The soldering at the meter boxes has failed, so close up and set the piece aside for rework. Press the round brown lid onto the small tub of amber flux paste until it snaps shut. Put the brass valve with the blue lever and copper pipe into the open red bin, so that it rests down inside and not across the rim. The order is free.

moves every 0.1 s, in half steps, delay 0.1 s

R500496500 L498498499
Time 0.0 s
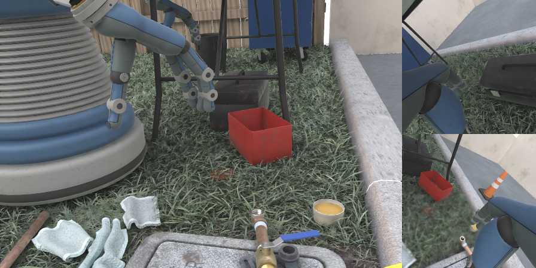C521 R470557432500600500587500548154t526483696i537667699m507668700r478668694e496405440 L469557699500600500413500451154t526517696i537333699m507332700r478331694e424384683

R498502499 L498504499
R498516499e501520503 L498518499e503524497
R497534501e501538503 L500534500e501542496
R500546500e503552503 L500548500e501554496
R500546500e503550503 L500546500e501552496
R500532500e501538503 L499532502e501538496
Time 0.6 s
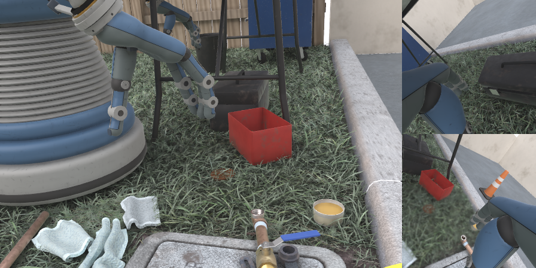C521 R470562432500600500587500549154t526483696i537667699m507668700r478668694e496409440 L469562699500600500413500451154t526517696i537333699m507332700r478331694e424389683

hold
hold
hold
hold
R521510505500506500500
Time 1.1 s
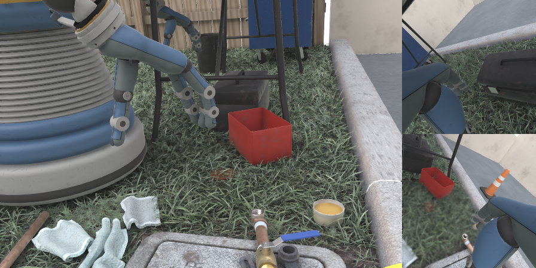C521 R471566432500600500587500549154t526483696i537667699m507668700r478668694e496414440 L469566699500600500413500451154t526517696i537333699m507332700r478331694e424393683

R549526513501514498500 L498498499
R581544522501522498500
R602558529499528497500
R618564533499532497500
R623566535499534497500
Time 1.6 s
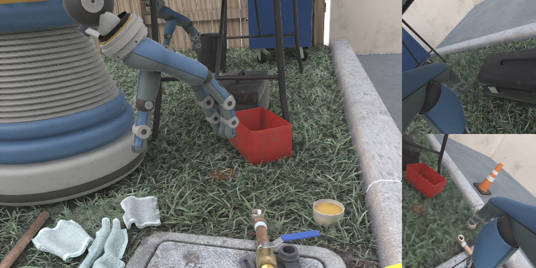C521 R483574435500600501593499538154t526483696i537667699m507668700r478668694e496415442 L469566699500600500413500451154t526517696i537333698m507332700r478331694e424393683

R628566534499534497500
R628566534498534495500
R627566536498534495500
R627566536498536495500
R627566536498536495500
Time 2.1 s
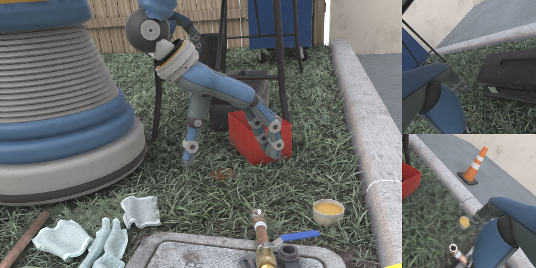C521 R508589441501600500599499515154t526483696i537667698m507668700r478668694e499420449 L469566699500600500413500451154t526517696i537333698m507332700r478331694e424393683

R625566535498536495500
R627566536498534495500
R625566535498534493500
R627566536498534493500
R625566535496534492500
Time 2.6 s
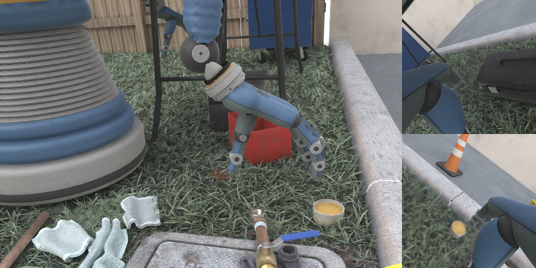C521 R536605448502600500599498488154t526483696i537667698m507668700r478668694e500433462 L469566699500600500413500451154t526517696i537333698m507332700r478331694e425393683

R625566535496534494500
R617562535496532494500
R599552532496526492500
R576538526496520492500
R547520518496512492500
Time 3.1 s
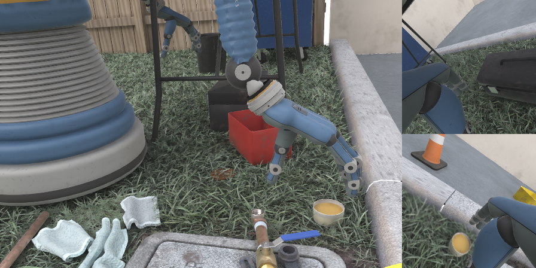C521 R556616453502600499595498469154t526483696i537667698m507668700r478668694e497445474 L469566699500600500413500451154t526517696i537333699m507332700r478331694e425393683

hold
R509498505498502495500
hold
hold
hold
